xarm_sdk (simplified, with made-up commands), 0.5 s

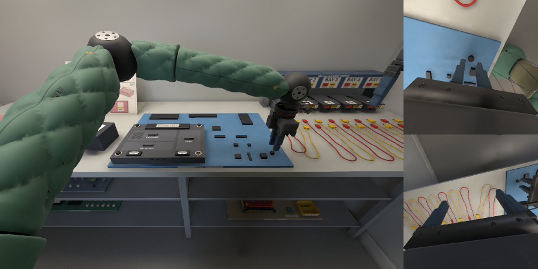R 524 -511 1104, 0 0 -100, 0 100 0, 110. L 599 -271 907, 0 0 -100, -100 0 0, 25. Head 0 33. Camera 148 -6 1256, 83 0 -56, 0 -100 -1
right.set_servo_cartesian([524.3, -511.0, 1103.7, 179.9, -0.1, -179.9])
right.set_gripper_position(850)
left.set_servo_cartesian([598.7, -271.4, 907.4, -179.9, 0.0, -89.8])
left.set_gripper_position(193)
head.move(0.1, 33.5)

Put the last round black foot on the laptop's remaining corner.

left.set_servo_cartesian([598.0, -273.9, 883.7, -179.9, 0.0, -89.8])
